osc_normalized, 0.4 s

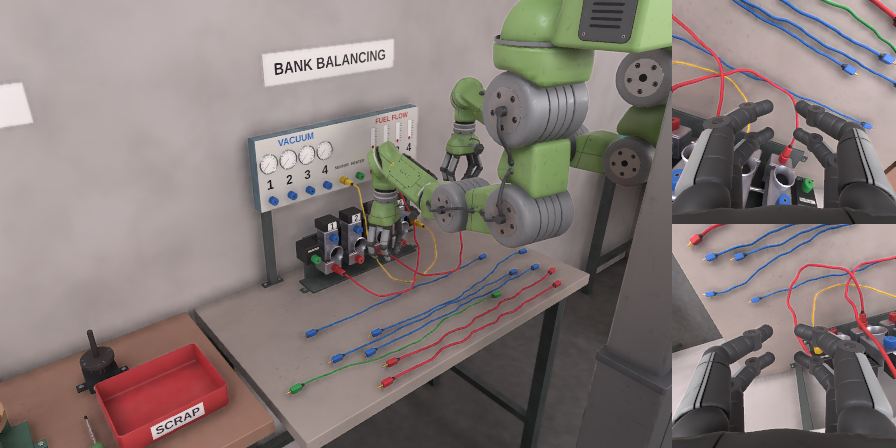R 553 -214 1041, -2 0 -100, 27 96 -1, 23, tips 18 -19 146, 18 20 146, -18 20 146, -18 -20 146. L 521 100 934, -2 0 -100, -36 93 0, 23, tips 19 19 146, 18 -20 146, -18 -20 146, -18 20 146. Base. Camera -363 890 1590, 73 -52 -43, -59 -81 -3

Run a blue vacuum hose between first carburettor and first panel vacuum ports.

[-0.158, -0.178, -0.274, -0.008, -0.007, -0.376, 0.63, 0.000, 0.000, 0.000, 0.000, 0.000, 0.000, 0.000, 0.000, 0.000, 0.000, 0.000, 0.000, -0.001, 0.374, -0.133, 0.017, -0.006, 0.424, 0.63, 0.000, 0.000, 0.000, 0.000, 0.000, 0.000, 0.000, 0.000, 0.000, 0.000, 0.000, 0.000, 0.000, 0.000, 0.000]
